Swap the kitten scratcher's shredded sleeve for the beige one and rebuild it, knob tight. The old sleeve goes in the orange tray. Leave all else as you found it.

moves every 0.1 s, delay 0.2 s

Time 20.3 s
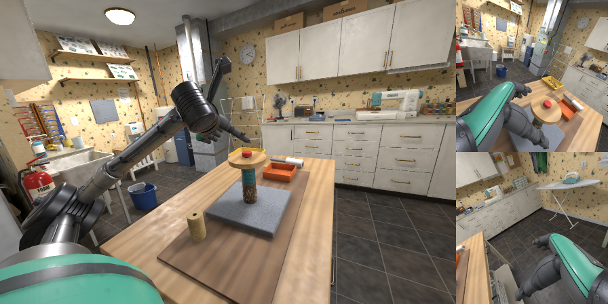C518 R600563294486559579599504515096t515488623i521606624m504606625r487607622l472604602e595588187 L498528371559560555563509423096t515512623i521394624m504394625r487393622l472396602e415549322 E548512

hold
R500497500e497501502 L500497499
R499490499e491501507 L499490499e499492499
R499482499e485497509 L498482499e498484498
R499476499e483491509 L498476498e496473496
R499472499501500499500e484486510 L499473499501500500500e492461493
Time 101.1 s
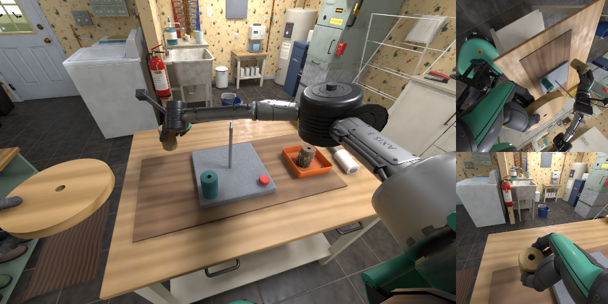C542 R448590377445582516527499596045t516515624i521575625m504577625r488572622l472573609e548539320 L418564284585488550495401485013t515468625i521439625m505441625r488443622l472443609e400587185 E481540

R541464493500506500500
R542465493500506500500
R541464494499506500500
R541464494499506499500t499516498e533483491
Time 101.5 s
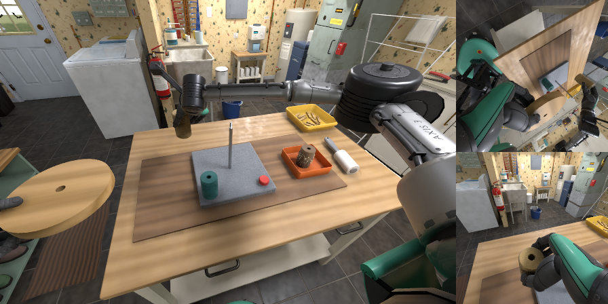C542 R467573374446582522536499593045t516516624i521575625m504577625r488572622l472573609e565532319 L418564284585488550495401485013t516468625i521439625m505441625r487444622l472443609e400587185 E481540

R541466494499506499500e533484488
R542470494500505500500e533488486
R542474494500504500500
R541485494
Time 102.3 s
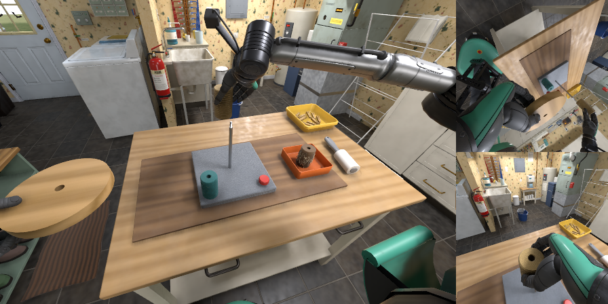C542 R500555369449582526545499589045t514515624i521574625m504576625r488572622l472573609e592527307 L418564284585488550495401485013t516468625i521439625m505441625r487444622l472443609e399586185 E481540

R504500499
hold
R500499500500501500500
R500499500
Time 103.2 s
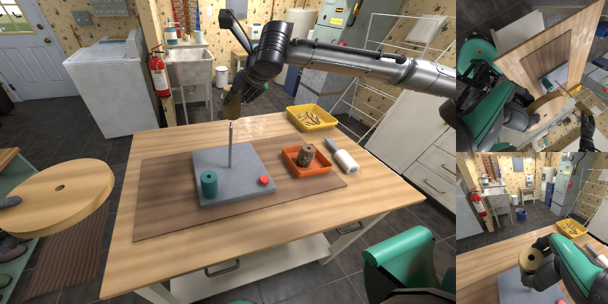C542 R502556369449582527545499589045t515515624i521574625m504576625r488571622l472573609e595528305 L418564284585488551495401485013t516468625i521439625m505441625r487444622l472443609e399586185 E481540

R500518500
R500519500e500503500
R500520500
R500525499
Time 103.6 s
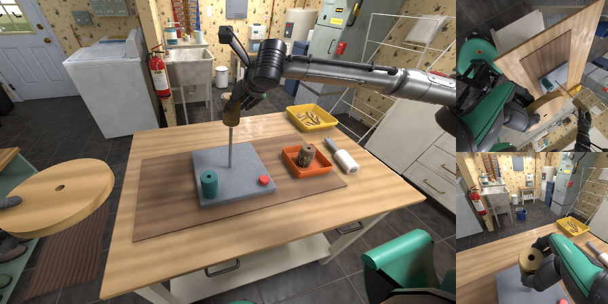C542 R502564370449582526545500589045t515515624i521574625m504576625r488571622l472573609e595530305 L418564284585488551495401485013t516468625i521439625m505441625r487444622l472443609e399586185 E481540

R499532499
R499538500
R499543499e496513503
R500545499e496512503
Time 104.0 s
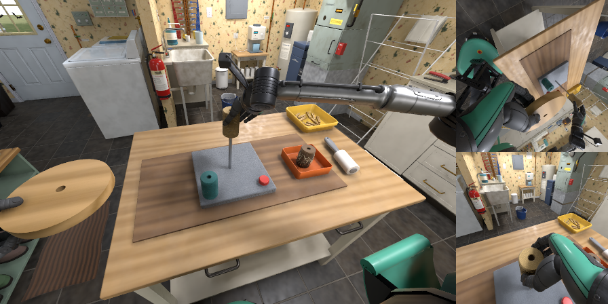C542 R501579370449582526545499589045t515515624i521575625m504576625r488571621l472573609e595535306 L418564284585488551495401485013t516468625i521439625m505441625r487444622l472443609e399587185 E481540

R500546499e496513503
R500546499e493516504
R500544499e492516504
R500538499e494514503
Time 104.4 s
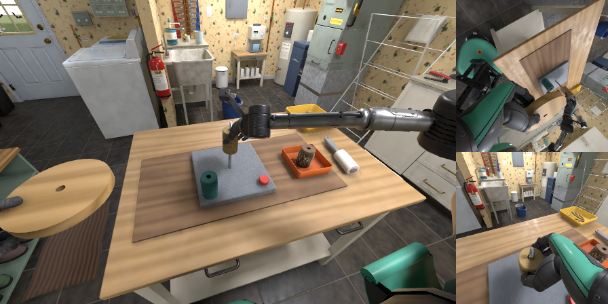C542 R501597370449582526545500589045t515516624i521575625m504576625r488571621l472573609e593541307 L418564284585488551495401485013t516468625i521439625m505441625r487444622l472443609e399587185 E481540

R500529499t500516498m501494499e493512503
R499520499e495508502
R500513499t500512498i499492499m500496499
R500506499t500504500i500497500m500499500r500499500
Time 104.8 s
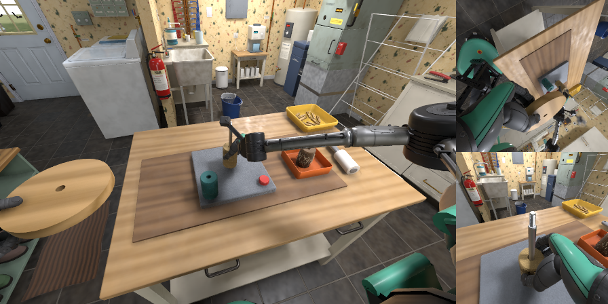C542 R501613370449582526545500589045t515516624i521575625m504576625r488571621l472573609e590546308 L418564284585488551495401485013t516468625i521439625m505441625r487444622l472443609e399587185 E481540

R500502499500499500500t500499500i500501500m499500500r500501500l500501500
Rt500499500m500501500l500502500
R499499499500500500500t500498500i500501500m500502500r500502500l500503500
R499499500500501500500t500498500i500502500m500502500r500503500l500503500
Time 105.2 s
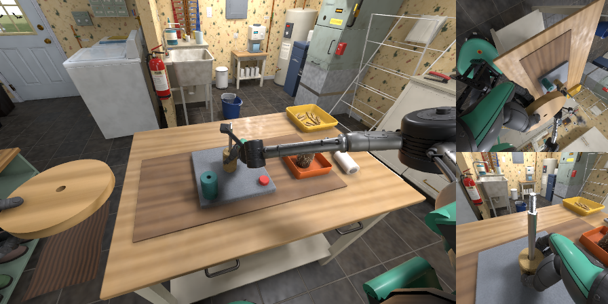C542 R501615370449582526545500590049t515514624i521577625m504578625r487573622l472574609e590547308 L418565284585488551495401485013t516468625i521439625m505441625r487444622l472443609e399587185 E481540

Rt500495500i500506500m500505500r500507500l500507500
Rt500491500i500513500m500511500r500515500l500513500
Rt500489500i500513500m500512500r500516500l500514499
Rm500508500r500512500
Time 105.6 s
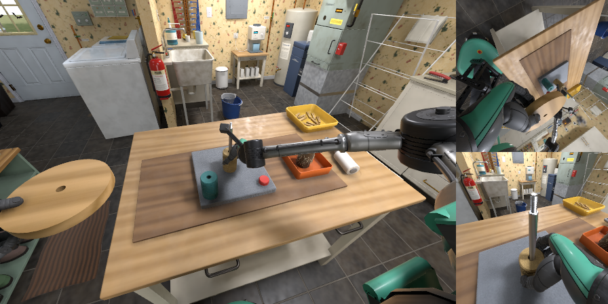C542 R501615370449582526545500589056t515510624i521581625m504582625r487578622l472580609e590547309 L418565284585488551495401485013t516468625i521439625m505441625r487444622l472443609e400587185 E481540

Rt500496500l501504499
R502499499t500499500l500503499
R507493496
R514485493
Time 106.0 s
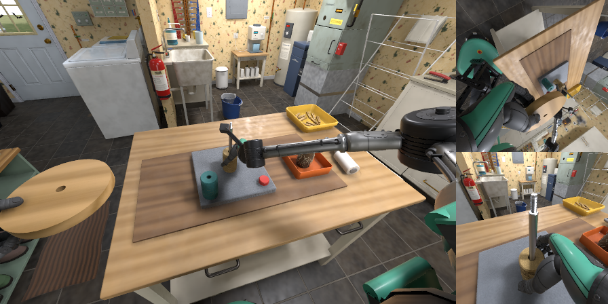C542 R501615370449582526545500589076t515501624i521592625m504592625r487593622l473593608e590547309 L418565284585488551495401485013t516468625i521439625m505441625r487444622l472443609e400587185 E481540

R522477489
R526472484
R520473476
R509478468
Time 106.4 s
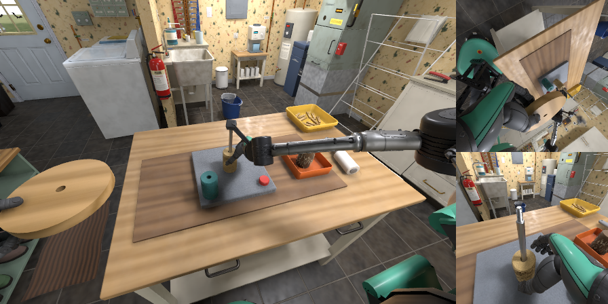C542 R508607366449582527545499589076t515501624i521592625m504592625r487593622l472594607e600543302 L418565284585488551495401485013t516468625i521439625m505441625r487444622l472443609e400587185 E481540

R494487462499500499500e504495496
R481496459499500498500
R475500458
R474501458499500499500
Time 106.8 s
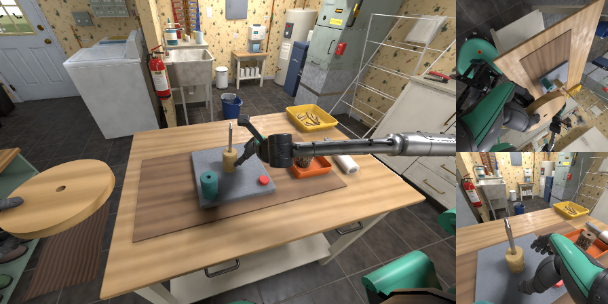C542 R509599349450583526546499589076t515501624i521592625m504592625r487593622l472594607e603541299 L418564284585488551495401485013t516468625i521439625m505441625r487444622l472443609e399587185 E481540

R473501465499500499500
R471503475499499499500e469505523
R475503490e472503518 Lm500507498r501504498
R481503502e480502512
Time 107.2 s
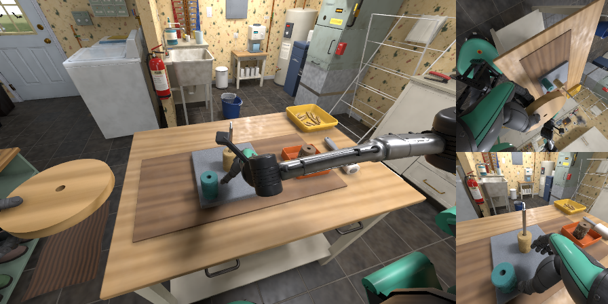C542 R499600335451583526546499589076t515501624i521592625m504592625r487593622l472594607e592544308 L418564284585488551495401485013t516468625i521439625m505441625r487444622l472443609e399587185 E481540

R490502505e489500506
Lm500507497r500502499
R501499500
hold
